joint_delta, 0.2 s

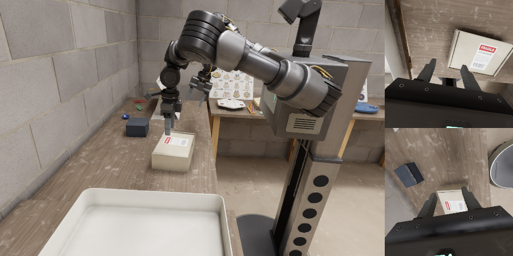R joints 124 26 -117 134 -67 -2 106, 461 -189 234, 31 -1 -95, -95 3 -31, 60. L joints 114 16 -114 99 -69 20 -10, 528 132 212, 0 0 -100, -3 -100 0, 60. Torso joints 712. Base. Camera 378 933 581, 7 -91 -41, -99 -10 5

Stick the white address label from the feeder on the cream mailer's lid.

R500500500501500500501500 L500499499499499500500500 B500500500
